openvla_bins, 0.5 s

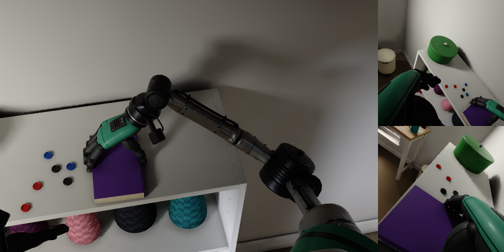R -166 86 1320, -1 68 73, -98 13 -14, 96, tips 16 -13 122, 21 110 121, 4 109 125, -13 109 120, -28 103 103. L -255 162 911, 33 -22 92, 94 -1 -34, 96, tips 15 12 123, 21 -106 124, 4 -106 125, -13 -107 122, -28 -104 102. Camera 1104, 1 -62 -78

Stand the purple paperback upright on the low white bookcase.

134 111 112 148 131 132 246 127 128 128 128 128 128 128 128 128 128 128 128 128 128 128 128 128 128 128 128 128 255 128 128 128 128 128 128 128 128 128 128 128 128 128 128 128
